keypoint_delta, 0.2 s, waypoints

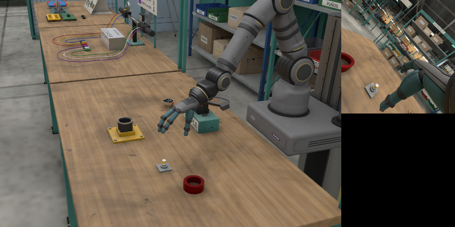R 21 540 1033, -34 92 -21, -74 -40 -54, 81, tips 13 -10 103, 20 89 104, 5 90 105. Base. Camera 653, 1 42 91, 100 -2 0

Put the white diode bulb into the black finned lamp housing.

R487509489512497508515513509t500505501i500491501m500494500 B500500500
